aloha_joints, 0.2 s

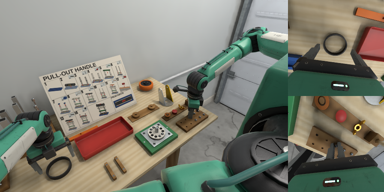R joints 83 44 -111 122 70 -71 43, 437 -173 29, 1 -1 -100, 63 -77 1, 11. L joints 80 62 -98 89 86 -72 26, 595 445 47, 0 -1 -100, -4 -100 1, 106. Torso joints 608. Base. Camera 103 403 598, 64 -51 -58, -64 -77 -2
[1.391, 1.087, -1.710, 1.557, 1.493, -1.262, 0.445, 0.96, 1.448, 0.771, -1.939, 2.136, 1.229, -1.247, 0.754, 0.10, 0.608, 0.000, 0.000, 0.000]

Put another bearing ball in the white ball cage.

[1.391, 1.087, -1.710, 1.558, 1.493, -1.262, 0.445, 0.96, 1.468, 0.770, -1.921, 2.151, 1.256, -1.269, 0.759, 0.00, 0.608, 0.000, 0.000, 0.000]
